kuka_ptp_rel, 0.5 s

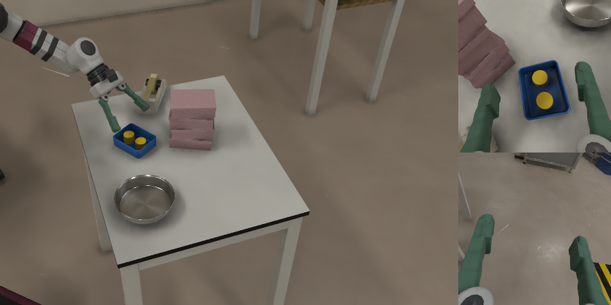R joints -12 31 93 -89 30 -69, 449 -267 135, 84 40 -37, 44 -90 2, 100. L joints -35 60 75 -36 30 -97, 296 530 97, 73 -15 -67, -20 -98 0, 100. Torso joints 728. Camera 962 -435 1071, -26 68 -69, 91 40 5

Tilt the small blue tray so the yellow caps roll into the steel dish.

R: PTP_REL {A1 0.00, A2 0.01, A3 0.06, A4 -0.12, A5 -0.01, A6 0.13}
L: PTP_REL {A1 3.05, A2 -5.61, A3 -4.97, A4 0.26, A5 2.12, A6 -5.69}
